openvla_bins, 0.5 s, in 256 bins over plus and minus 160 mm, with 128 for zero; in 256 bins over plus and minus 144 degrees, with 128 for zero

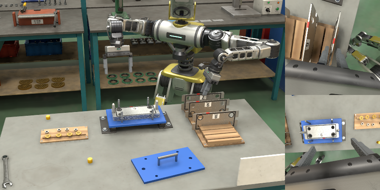R -116 -116 1852, 4 98 19, -94 10 -32, 110. L 321 -17 2007, -34 86 37, -17 -44 88, 24. Base. Camera 1002, 1 -89 -45

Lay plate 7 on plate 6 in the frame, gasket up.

128 128 128 128 128 128 255 128 134 131 128 128 128 55 128 128 128
